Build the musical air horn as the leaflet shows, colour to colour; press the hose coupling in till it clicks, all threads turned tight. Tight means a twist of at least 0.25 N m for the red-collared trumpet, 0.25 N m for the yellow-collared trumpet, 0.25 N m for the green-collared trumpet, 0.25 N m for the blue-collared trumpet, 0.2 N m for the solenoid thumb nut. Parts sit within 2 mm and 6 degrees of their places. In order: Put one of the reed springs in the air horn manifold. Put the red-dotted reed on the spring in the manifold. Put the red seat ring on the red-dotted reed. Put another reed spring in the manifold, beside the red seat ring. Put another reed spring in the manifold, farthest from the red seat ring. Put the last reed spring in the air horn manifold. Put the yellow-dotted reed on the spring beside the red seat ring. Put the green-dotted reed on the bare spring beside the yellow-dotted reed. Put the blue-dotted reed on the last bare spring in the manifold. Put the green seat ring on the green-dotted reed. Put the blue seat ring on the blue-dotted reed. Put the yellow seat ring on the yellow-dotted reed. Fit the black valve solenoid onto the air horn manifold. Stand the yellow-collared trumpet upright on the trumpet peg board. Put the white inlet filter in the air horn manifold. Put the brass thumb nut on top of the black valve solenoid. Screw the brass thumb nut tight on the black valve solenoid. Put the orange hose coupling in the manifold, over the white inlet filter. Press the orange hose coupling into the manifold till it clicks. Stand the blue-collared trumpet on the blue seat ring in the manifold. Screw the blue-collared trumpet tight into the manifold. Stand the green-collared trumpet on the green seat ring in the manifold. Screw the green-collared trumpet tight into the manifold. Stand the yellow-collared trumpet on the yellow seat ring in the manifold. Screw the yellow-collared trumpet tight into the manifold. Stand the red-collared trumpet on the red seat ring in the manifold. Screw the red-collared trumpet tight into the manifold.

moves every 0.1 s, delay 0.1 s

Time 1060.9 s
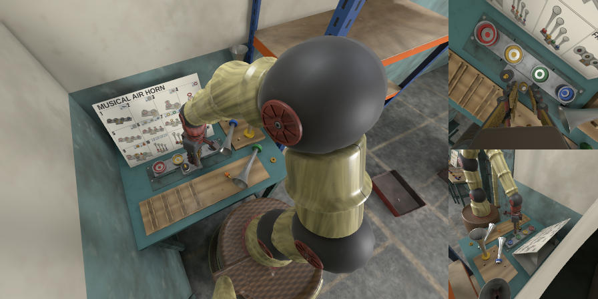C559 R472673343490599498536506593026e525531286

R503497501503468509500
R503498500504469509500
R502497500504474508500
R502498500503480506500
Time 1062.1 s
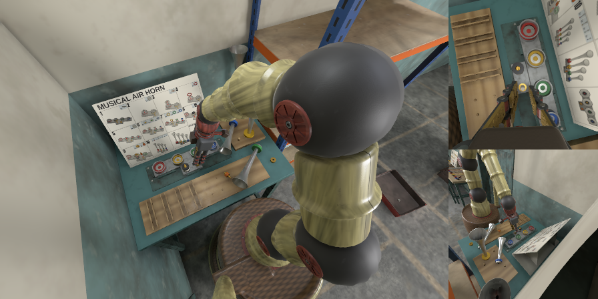C559 R473673344474596492473500596026e528533285

hold
R501498500
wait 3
R501502499500493500500
R500505499500486501500
R500507500500484501500
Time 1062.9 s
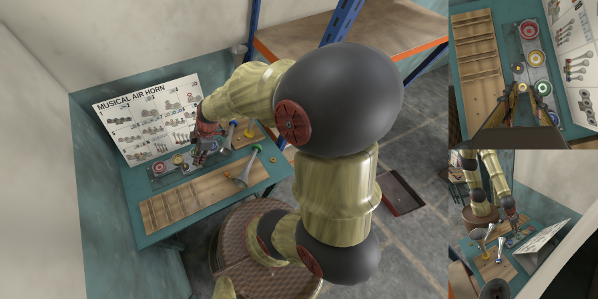C559 R472673344475596492469500595026e528533286

R500506500500487501500
R501505499500493501500
R501505499
R501503499500499500500
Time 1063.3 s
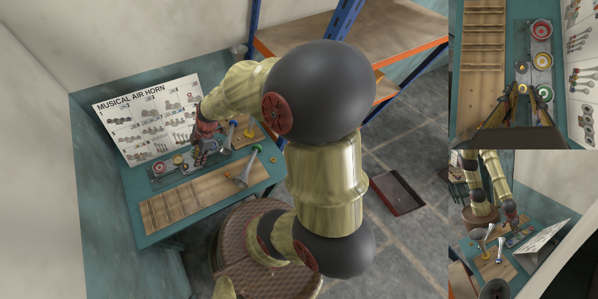C559 R472676344475596487453500588026e526535290

hold
R501498500500500500500
hold
R502498499500500500483
hold
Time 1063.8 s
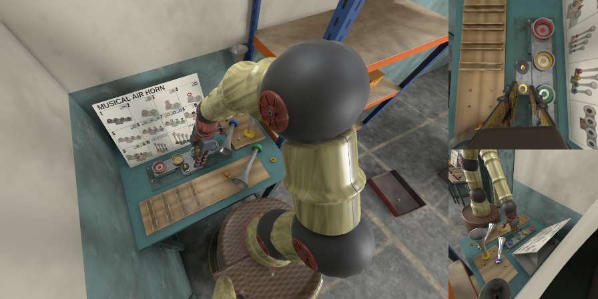C559 R472677344476596486452500588026e525535291

hold
hold
hold
R501499500
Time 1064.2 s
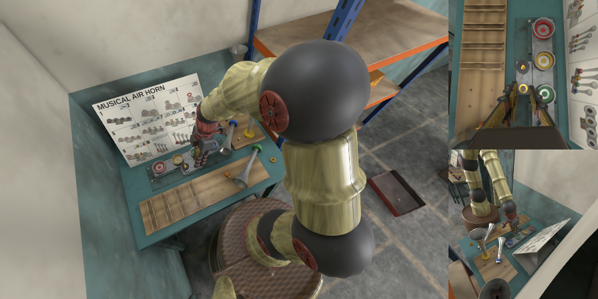C559 R472677344476596486452500588024e525535291

hold
hold
R501498500
R501495500
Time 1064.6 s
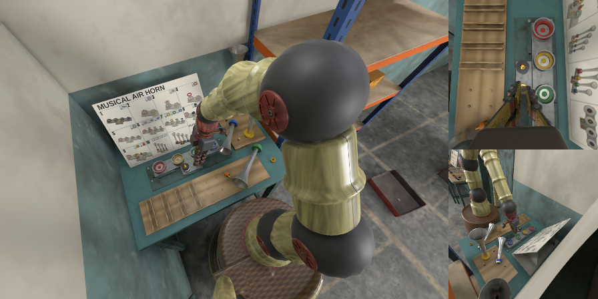C559 R472677344476596486452500588009e525535291

R501493500
R501491500
R501492500
hold
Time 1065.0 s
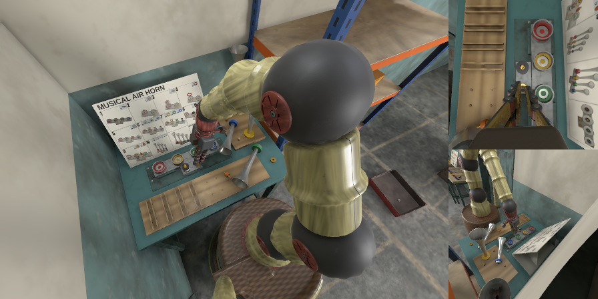C559 R472675344476596486452500588009e526534290

hold
hold
R500499498504500492500
R498500496509500483500
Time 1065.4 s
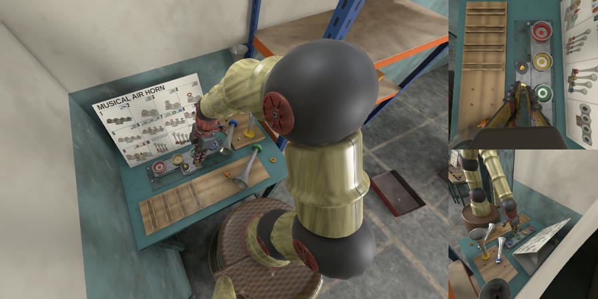C559 R472674344476596486452500588009e526534289

R495499495513500475500
R495500495515500473500
R495499498514500475500
R497499498511500480500
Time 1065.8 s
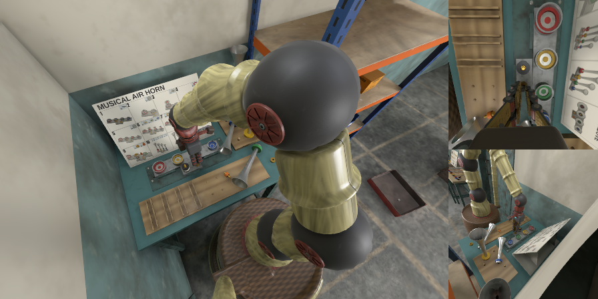C559 R471675343506600502452501588009e519533287

R500498500507500489500
hold
hold
R501499499500500500500
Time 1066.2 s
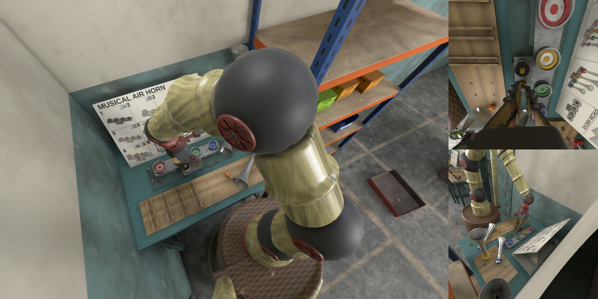C559 R470675343525596513452500588009e513535288

R500499499
hold
hold
hold
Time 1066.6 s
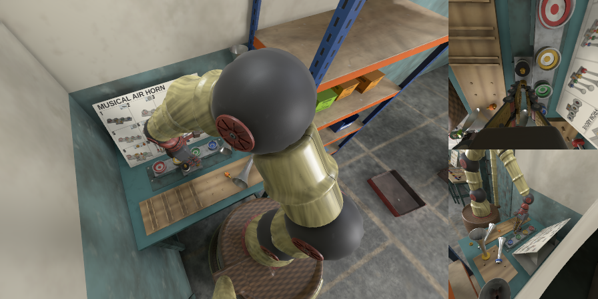C559 R470675343525596513452500588009e512535288

hold
hold
R502499500497500504500
R503500501495500508500
R504500501494500509500
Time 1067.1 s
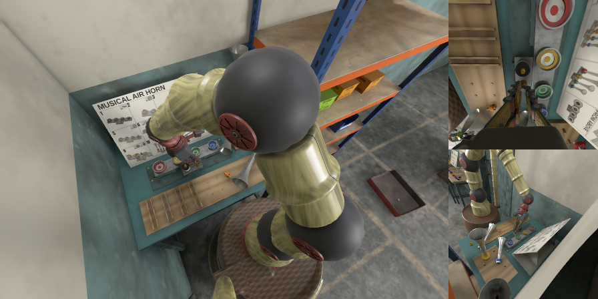C559 R470675343522597511452501588009e513535288

R503500500495500507500
R501499500497500504500
hold
hold
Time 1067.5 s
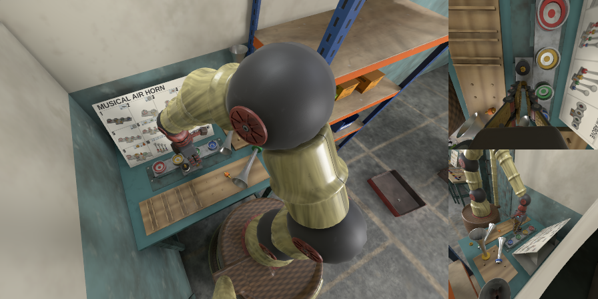C559 R471675343513599505452502588009e516534288

hold
R502500500
R502502500
R501503500
R501502500
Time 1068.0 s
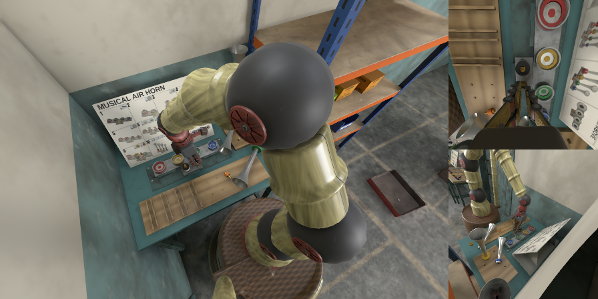C559 R471676343514599505452502588009e516534289

hold
hold
R501499499
hold
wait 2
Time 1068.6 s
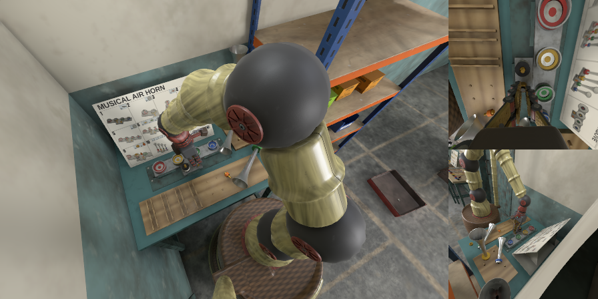C559 R471677343514599505452502588009e515535289

R501498500500500501510
hold
hold
hold
hold
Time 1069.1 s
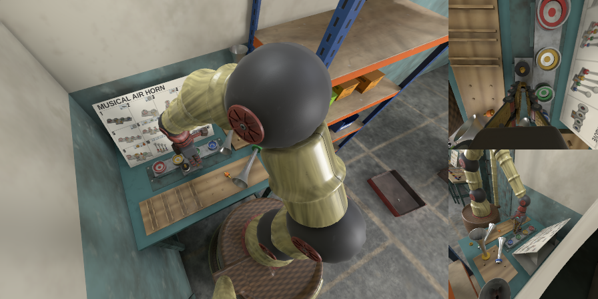C559 R471677343513599505452502588010e516535289

hold
hold
hold
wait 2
R502489499500500500518
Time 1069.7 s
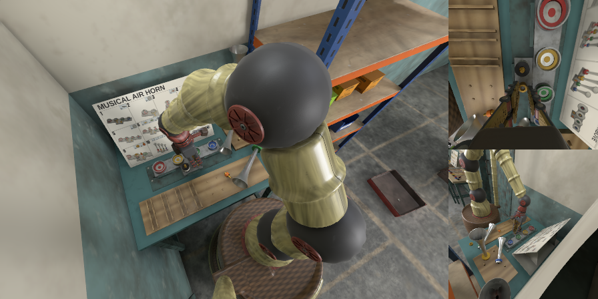C559 R471677343513599505452502588019e516535289

R505479498500501500500
R518474494500504501500
R534477490500508502500
R546485491500510502500
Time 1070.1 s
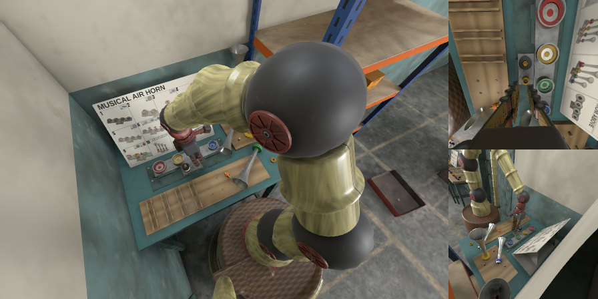C559 R476670341512599504455502589021e521532285

R552494495500512502500
R554499501500512502500
R554499505501512502500
R554499508501512501500
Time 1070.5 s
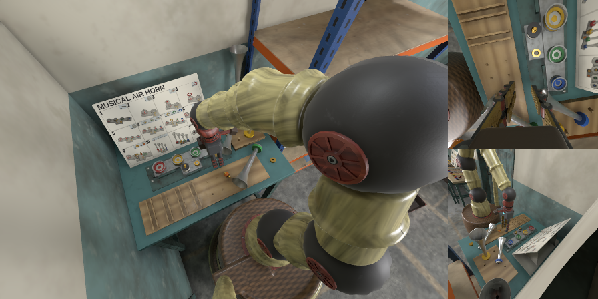C559 R496667341508600503471500596037e533529275

R554499509500513501500
R555499510500513501500
R555499510500512501500
R555499510500512501500
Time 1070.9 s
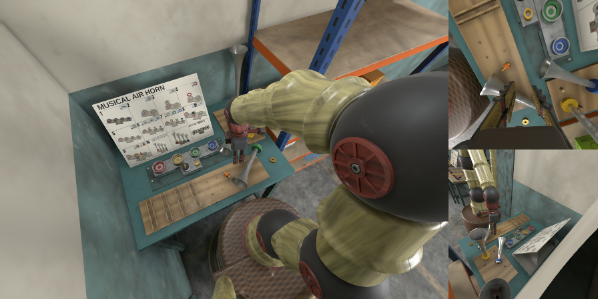C559 R517667344505600501488499599037e538529270

R555499510500512501500
R555499510500512500500
R555499510500512500500
R554501509500512500500
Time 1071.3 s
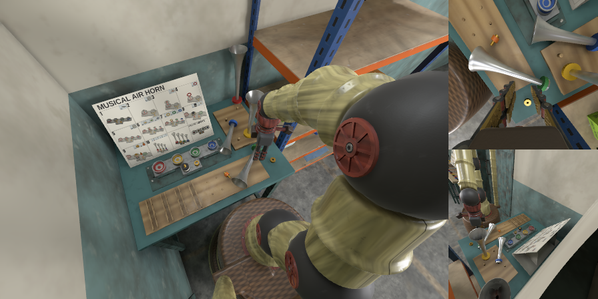C559 R539667349501600500505500600037e539529270

R551505506500511500500
R538516503500509500500
R523527502500505499500
R510529500
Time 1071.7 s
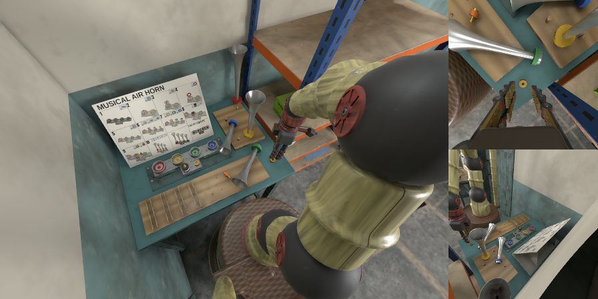C559 R557672351499600500520501598037e541530277

R503522500
R500511499
hold
R500499499
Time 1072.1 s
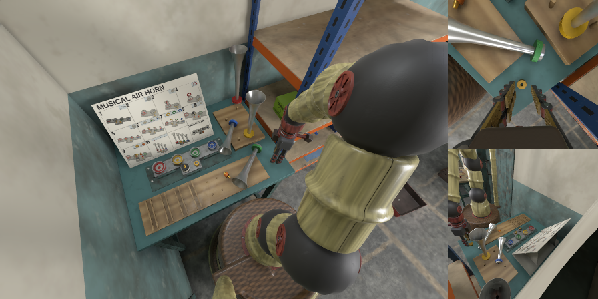C559 R558680351500600500520500598037e543532285

R500499499500501500500
hold
hold
hold
hold
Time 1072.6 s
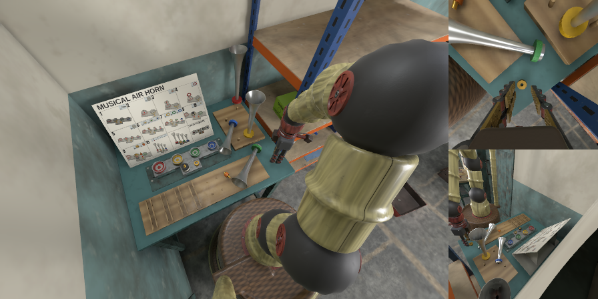C559 R558680351500600499521500598037e543532285

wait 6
R497505498
R494511497
R495514497
R499512498
R500507499
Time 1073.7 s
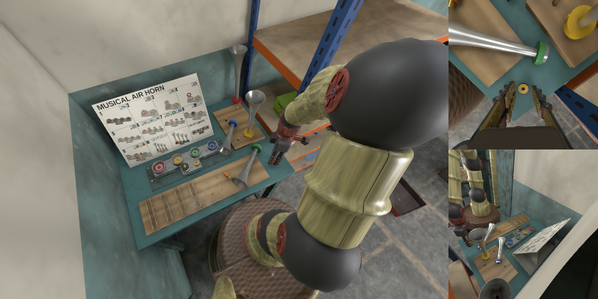C559 R557684351500600499521501598037e543533288

hold
R500498499
hold
R500498499500500500480
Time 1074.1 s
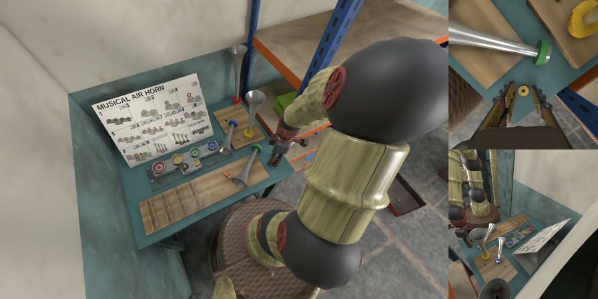C559 R557686350500600499521501598037e544534289

hold
hold
hold
hold
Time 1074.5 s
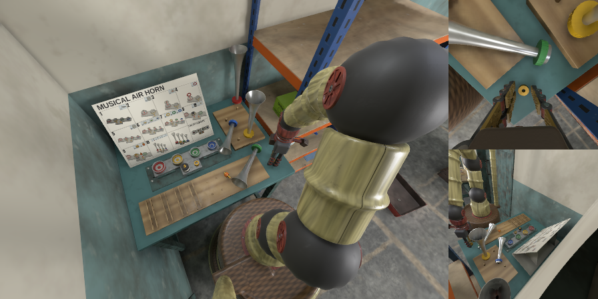C559 R557686350500600499521501598037e544534289

hold
hold
hold
R500497499
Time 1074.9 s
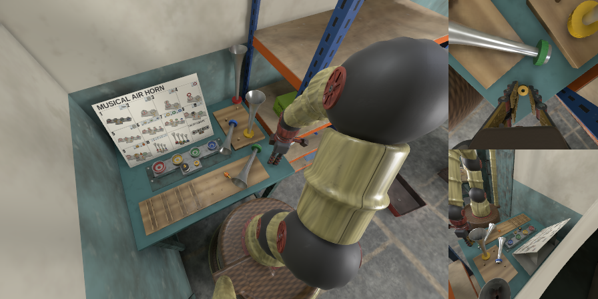C559 R557686350500600499521501598023e544534289

R500488499
R498477499501499500500
R487467497500495500500
R472465495500490500500
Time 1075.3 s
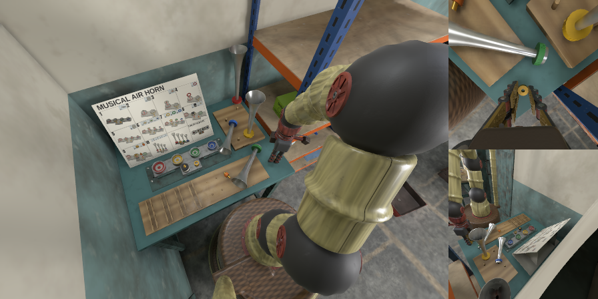C559 R556680350500600500520500598023e543532285

R457473494500485500500
R448485493499482501500
R444493492499480501500
R443495492499480502500
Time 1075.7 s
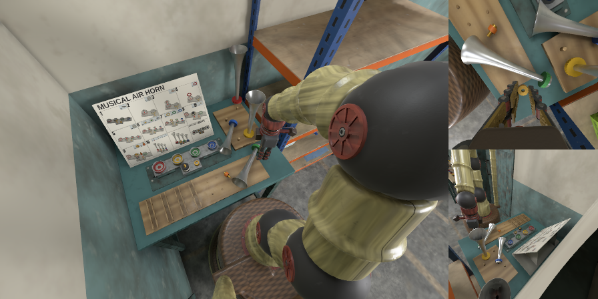C559 R538671348502600500498500600023e539529274

R443495492500480502500
R444495492500480502500
R444495491499480502500
R443495491499480502500
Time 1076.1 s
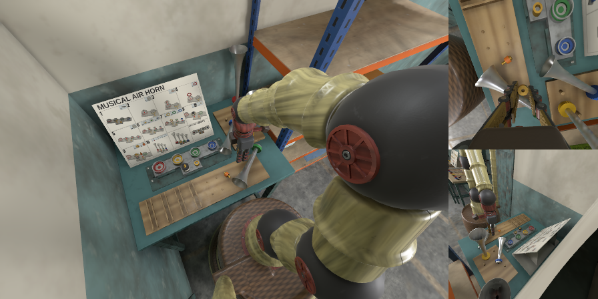C559 R515669345502600501470500595023e538529272

R443495492499480502500
R444495492499480502500
R444495492499480502500
R444496491499480502500
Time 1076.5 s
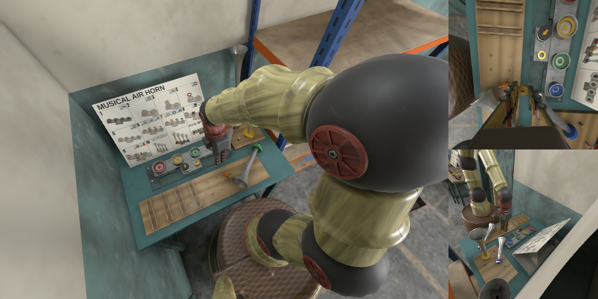C559 R495668342502600500447501585023e534529276

R444496491499480502500
R446496492500481502500
R456497493500484502500
R467498495499488502500
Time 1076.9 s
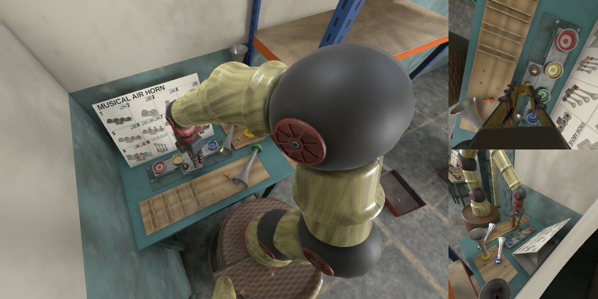C559 R469666338502600501424501565023e526530281

R478500497499492502500
R485502497500494501500
R491505498
R496507498500498500500
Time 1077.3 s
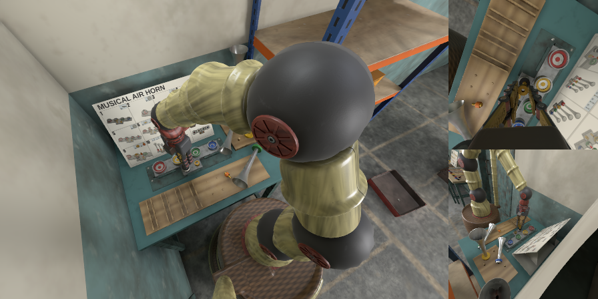C559 R460667337500600500417500556023e521531283

R499505499
R500501500
hold
hold
hold
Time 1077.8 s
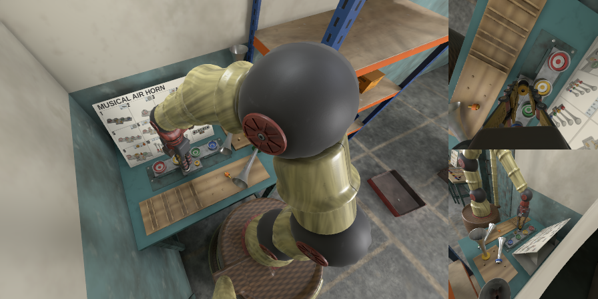C559 R460669337501600500416501555023e519532285

hold
R502498500
hold
R502498500
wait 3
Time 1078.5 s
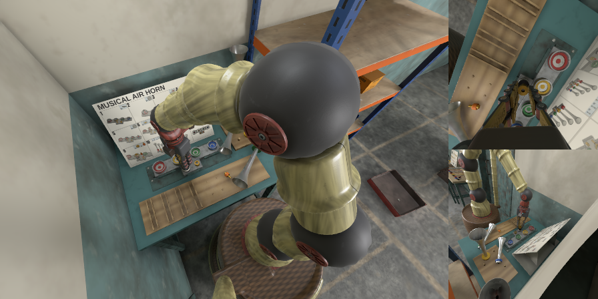C559 R460669337501600500416501555023e519532285

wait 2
R501502499
R500505499
R500506499
R501504500
R502503500
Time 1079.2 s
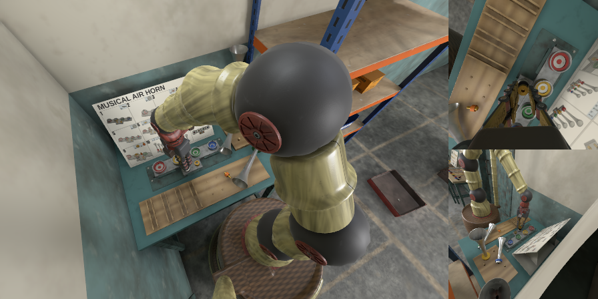C559 R459671337501600500416501555023e518533286

R502503499
hold
hold
R501501500500523501500
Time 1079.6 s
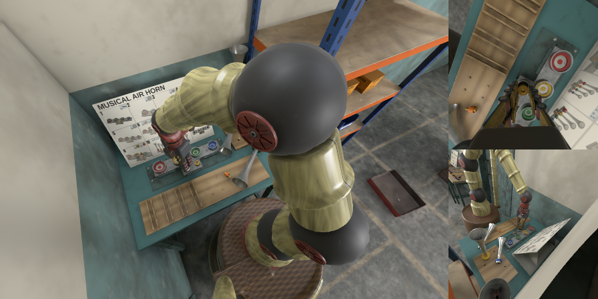C559 R459672337500600500416500555023e517533286

R501501500500547501500
R501501500500558500500
R501501500500558500500
R501501500500558500500
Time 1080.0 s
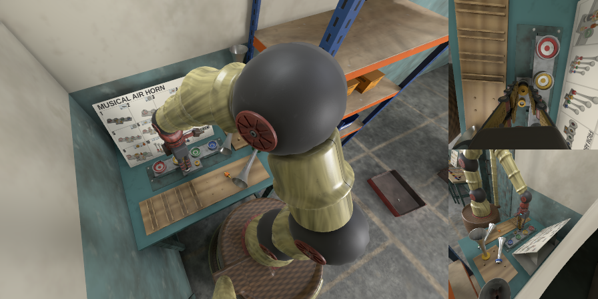C559 R459672337500600500455500589023e517533286

R501501500500559501500
R501501500500559501500
R501501500500559501500
R501501500500558501500
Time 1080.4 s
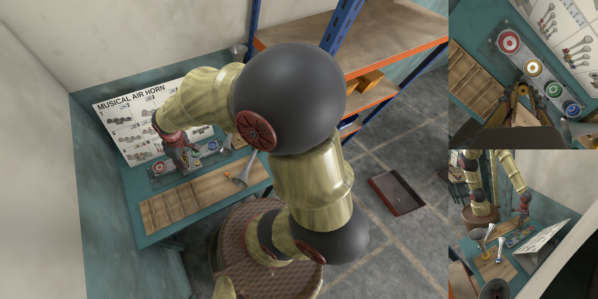C559 R459672338500600500536500593023e517533286

R501501499500558501500
R501501499500559501500
R501501499499559501500
R501501499499559501500
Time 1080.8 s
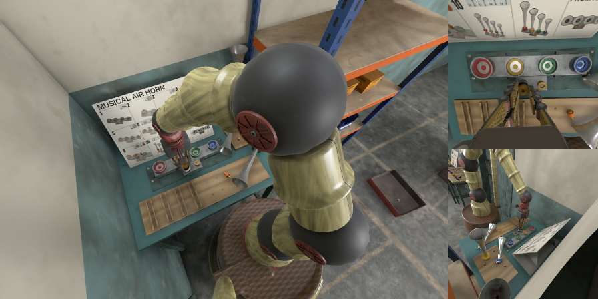C559 R459672338500600500593500536023e517533286

R501501499500559500500
R501501499500558500500
R501501499500558501500
R501501499500559501500
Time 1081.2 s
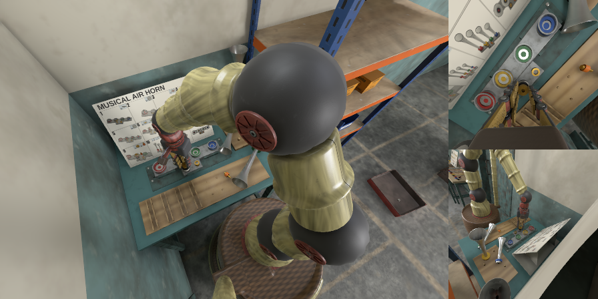C559 R460672338500600500589500455023e517533286

R501501499500559500500
R501501499500559500500
R501501499500559500500
R501501499500559500500
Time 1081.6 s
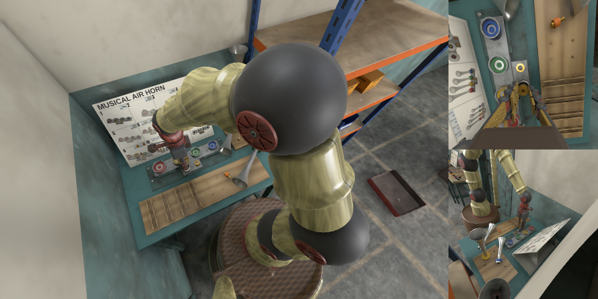C559 R460673337500600500526500403023e517533286

R501501500500554500500
R501501500500535501500
hold
R501501500500503500500
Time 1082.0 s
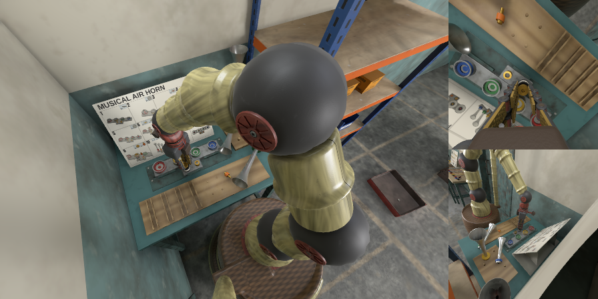C559 R460673337500600500457500410023e517533286

hold
hold
R501501500500500500510
hold
hold
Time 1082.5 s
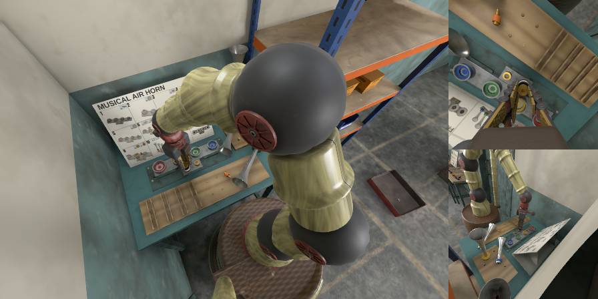C559 R460673337500600500455500411023e517533287

hold
hold
hold
R502498499501496501500
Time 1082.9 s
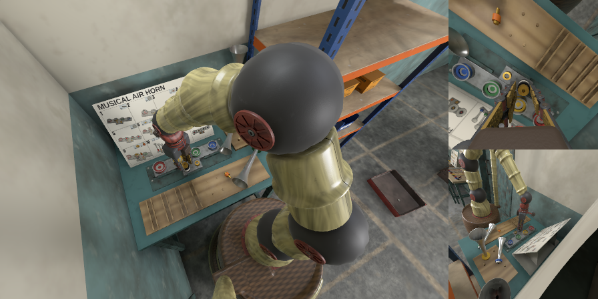C559 R460673337501600500455500411033e517533286

R501498499501476500500
R501498499500454500500
R500498500500442500500
R501499500500439500500
